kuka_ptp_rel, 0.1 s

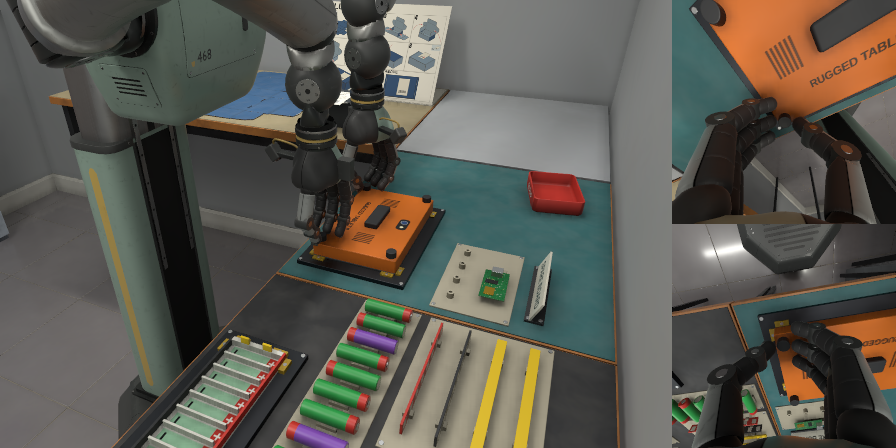R joints 110 27 -114 135 -66 2 109, 357 -101 55, 1 3 -100, 8 100 3, 18, tips 0 -19 145, 23 17 146, 0 17 147, -23 16 147. L joints 116 20 -120 133 -61 4 -107, 357 97 55, 1 3 -100, -57 -82 -3, 18, tips 0 19 145, 23 -17 146, 0 -16 147, -23 -17 147. Torso joints 661. Base. Camera 669 -722 467, -36 79 -50, 91 41 -1

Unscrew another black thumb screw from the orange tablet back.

R: PTP_REL {A1 -0.46, A2 0.19, A3 0.22, A4 0.09, A5 -0.39, A6 -0.45, A7 5.67}
R: GRIP(8.9)
R: SET_thumb({thumb_x 0.0, thumb_y 1.5, thumb_z 0.0})
R: SET_index({index_x 0.0, index_y -1.4, index_z 0.0})
R: SET_middle({middle_x 0.0, middle_y -1.4, middle_z 0.0})
R: SET_ring({ring_x 0.0, ring_y -1.5, ring_z 0.0})
L: PTP_REL {A1 -0.03, A2 0.23, A3 -0.23, A4 -0.08, A5 0.26, A6 -0.07, A7 -5.86}
L: GRIP(9.8)
L: SET_thumb({thumb_x 0.0, thumb_y -1.5, thumb_z 0.0})
L: SET_index({index_x 0.0, index_y 1.2, index_z 0.0})
L: SET_middle({middle_x 0.0, middle_y 1.5, middle_z 0.0})
L: SET_ring({ring_x 0.0, ring_y 1.7, ring_z 0.0})
